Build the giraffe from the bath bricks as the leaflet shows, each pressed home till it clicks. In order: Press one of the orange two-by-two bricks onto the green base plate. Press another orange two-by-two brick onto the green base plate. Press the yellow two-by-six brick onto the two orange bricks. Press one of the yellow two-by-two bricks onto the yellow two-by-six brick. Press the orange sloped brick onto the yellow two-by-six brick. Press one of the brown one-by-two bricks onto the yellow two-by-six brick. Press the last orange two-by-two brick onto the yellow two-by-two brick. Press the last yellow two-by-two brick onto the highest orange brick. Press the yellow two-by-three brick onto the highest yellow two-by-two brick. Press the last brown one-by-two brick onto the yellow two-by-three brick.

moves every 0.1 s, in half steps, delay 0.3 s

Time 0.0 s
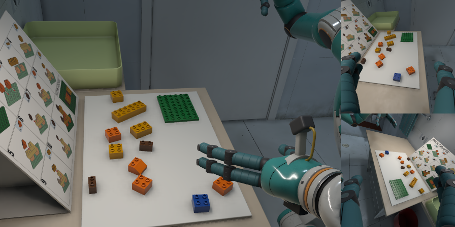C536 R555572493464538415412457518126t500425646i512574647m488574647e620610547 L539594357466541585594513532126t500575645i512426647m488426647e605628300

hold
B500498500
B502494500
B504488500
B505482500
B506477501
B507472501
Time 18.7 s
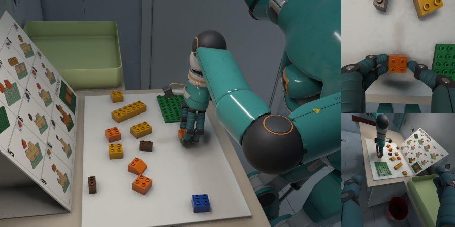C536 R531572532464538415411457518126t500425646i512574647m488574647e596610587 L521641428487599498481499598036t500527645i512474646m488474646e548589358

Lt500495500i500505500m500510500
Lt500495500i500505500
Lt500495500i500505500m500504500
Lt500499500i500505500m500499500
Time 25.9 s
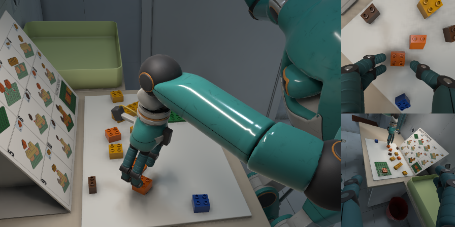C536 R531572532464538415411457518126t500425646i512574647m488574647e596610587 L497633384489599507548500588042t500530645i512471646m488471647e563583337

L500518500500502500500t500499500i500501500m500501500
L500534500t500495499i500504499m500504499
L500538500t500499500i500502500m500502500
L500528500t500494499i500505499m500505499
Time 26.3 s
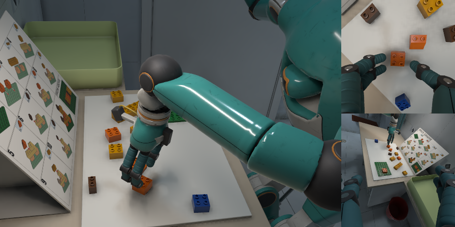C536 R531572532464538415411457518126t500425646i512574647m488574647e596610587 L497634385489599507549500587042t500530645i512471646m488471647e563584337

L500516500t500501501i500500501m500500501
L500506500
hold
Li500499500m500499500
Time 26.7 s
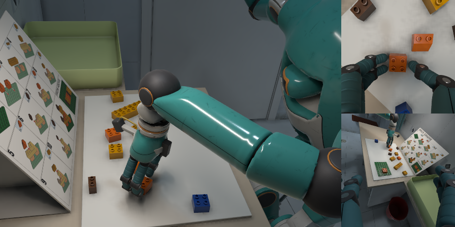C536 R531572532464538415411457518126t500425646i512574647m488574647e596610587 L497641385489599507549500587034t500526645i512474646m488475646e563587337

Lt500496500i500505500m500505500
Lt500495500i500506500m500506500
Lt500495500
Lt500495500i500506500m500506500
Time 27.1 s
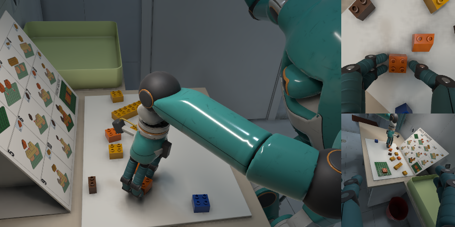C536 R531572532464538415411457518126t500425646i512574647m488574647e596610587 L497641385489599507549500587037t500527646i512473647m488474647e563587337

Lt500496499i500504499m500504499
Lt500487495i500510496m500511496
L500498500t500478491i500516494m500517494
L502482507500498500500i500516494m500516494
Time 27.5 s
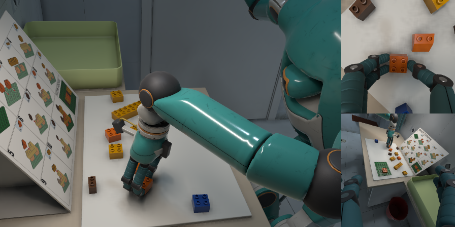C536 R531572532464538415411457518126t500425646i512574647m488574647e596610587 L497641385489599507549500587028t500524646i512478647m488478647e563587337

L506466518500494500500t500478491i500517494m500517494
L515462545499488502500
L525468571499480502500
L532476592500474500500
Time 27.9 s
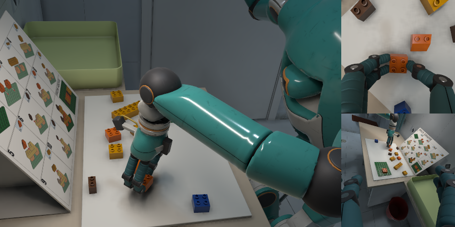C536 R531572532464538415411457518126t500425646i512574647m488574647e596610587 L498637386488599506547500588026t500522645i512479646m488479647e563585337

L535486601500470500500
L536494605500466500500
L536500605500464500500
L536502605498462499500
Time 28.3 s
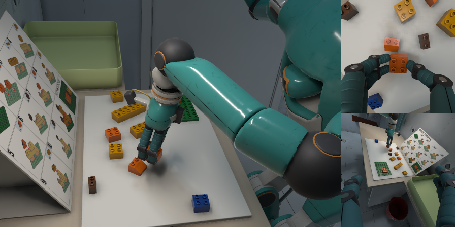C536 R531572532464538415411457518126t500425646i512574647m488574647e596610587 L504632405487599504531501595026t500522645i512479646m488479647e556584344

L535504604498464499500
L536508605500464500500
L535510601500466500500
L532512594500472500500
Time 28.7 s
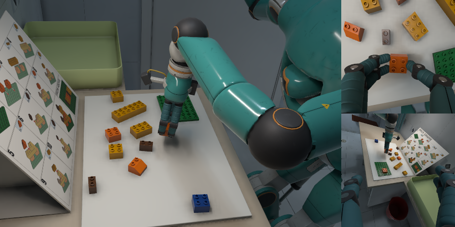C536 R531572532464538415411457518126t500425646i512574647m488574647e596610587 L511632428487599499504502600026t500522645i512479646m488479647e547584360

L527512585500478500500
L520512562500486500500
L512510540502492501500
L505508519
